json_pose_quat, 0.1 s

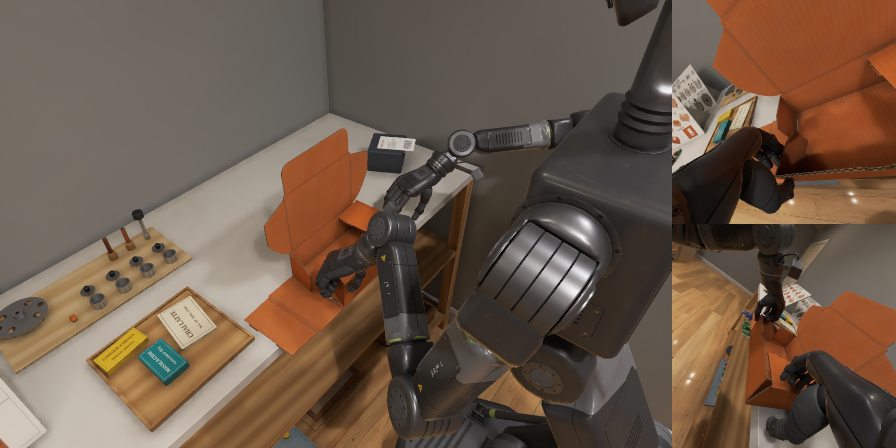R 412 -153 903, 13 28 -95, 34 89 31, 55, tips 15 13 124, 21 81 125, 3 83 125, -12 81 122, -27 83 109. L 391 110 883, -1 -1 -100, -91 -42 2, 25, tips 14 -33 121, 21 -71 124, 4 -73 124, -13 -77 122, -27 -79 109. Base. Camera -68 613 1639, 52 -56 -64, -75 -66 -5
{"right": {"position": [0.412, -0.153, 0.903], "rotation": [0.041, 0.180, 0.971, 0.153], "gripper": 0.055, "thumb": [0.015, 0.013, 0.124], "index": [0.021, 0.081, 0.125], "middle": [0.003, 0.083, 0.125], "ring": [-0.012, 0.081, 0.122], "little": [-0.027, 0.083, 0.109]}, "left": {"position": [0.391, 0.110, 0.883], "rotation": [0.007, 0.843, -0.537, -0.004], "gripper": 0.025, "thumb": [0.014, -0.033, 0.121], "index": [0.021, -0.071, 0.124], "middle": [0.004, -0.073, 0.124], "ring": [-0.013, -0.077, 0.122], "little": [-0.027, -0.079, 0.109]}, "base": [0.000, 0.000, 0.000]}

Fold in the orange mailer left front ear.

{"right": {"position": [0.411, -0.156, 0.884], "rotation": [0.025, 0.183, 0.974, 0.129], "thumb": [0.015, 0.012, 0.125], "middle": [0.002, 0.082, 0.129]}, "left": {"position": [0.393, 0.103, 0.883], "rotation": [0.003, 0.824, -0.567, -0.002], "gripper": 0.008, "thumb": [0.018, -0.044, 0.118], "index": [0.021, -0.062, 0.123], "middle": [0.004, -0.069, 0.123], "ring": [-0.013, -0.071, 0.122], "little": [-0.027, -0.073, 0.109]}}
